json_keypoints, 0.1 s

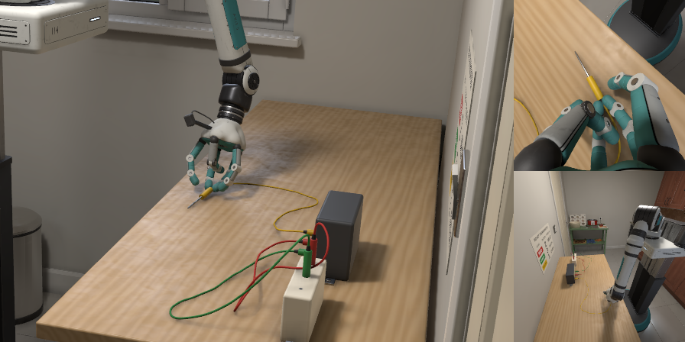R 408 237 28, -10 -50 -86, 16 85 -51, 19, tips 0 29 100, 33 -11 147, 8 9 149, -9 9 148, -33 -11 147. Camera 904 -1525 658, -21 93 -31, 97 24 6
{"arm": {"points": [419.1, 296.8, 131.4, 404.4, 220.3, 38.0, 410.8, 253.7, 18.0], "thumb": [0.0, 28.5, 100.0], "index": [33.0, -11.0, 146.6], "middle": [8.4, 8.9, 148.6], "ring": [-8.6, 9.0, 148.4], "little": [-32.7, -10.7, 147.0]}}

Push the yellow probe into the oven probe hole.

{"arm": {"points": [415.1, 274.9, 163.0, 403.3, 217.7, 57.4, 407.8, 239.9, 47.8], "thumb": [0.0, 28.4, 100.1], "index": [33.0, -10.1, 146.4], "middle": [0.3, 7.2, 145.7], "ring": [-0.6, 7.3, 145.6], "little": [-32.8, -10.8, 146.9]}}
